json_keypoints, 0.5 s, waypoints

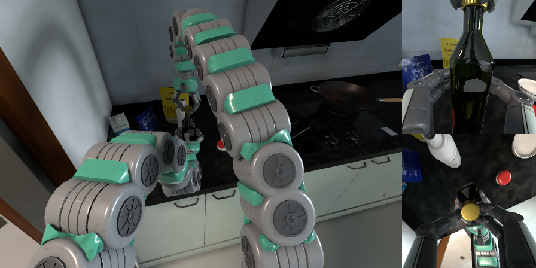R 702 -281 267, 0 0 -100, -60 -80 0, 20, tips 0 -18 144, 12 23 146, -12 15 145. L 697 -282 150, 92 -38 -3, -38 -92 0, 54, tips 0 36 145, 12 -34 147, -12 -35 146. Camera 27 -35 750, 69 -32 -65, -42 -91 0
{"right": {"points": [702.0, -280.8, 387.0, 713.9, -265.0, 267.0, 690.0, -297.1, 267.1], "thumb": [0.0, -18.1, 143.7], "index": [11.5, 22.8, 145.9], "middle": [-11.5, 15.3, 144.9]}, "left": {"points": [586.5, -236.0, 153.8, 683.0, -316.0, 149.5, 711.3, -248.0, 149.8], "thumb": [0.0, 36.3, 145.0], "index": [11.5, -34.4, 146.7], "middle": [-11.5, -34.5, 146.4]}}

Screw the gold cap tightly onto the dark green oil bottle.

{"right": {"points": [701.3, -280.9, 387.0, 708.7, -271.4, 267.0, 693.6, -290.7, 267.0], "thumb": [0.0, -14.8, 142.6], "index": [11.5, 20.1, 145.0], "middle": [-11.5, 13.8, 144.4]}, "left": {"points": [585.9, -237.8, 153.0, 686.7, -309.2, 148.2, 708.3, -254.3, 148.3], "thumb": [0.0, 3.1, 134.4], "index": [11.5, -7.4, 138.7], "middle": [-11.5, -7.4, 138.5]}}
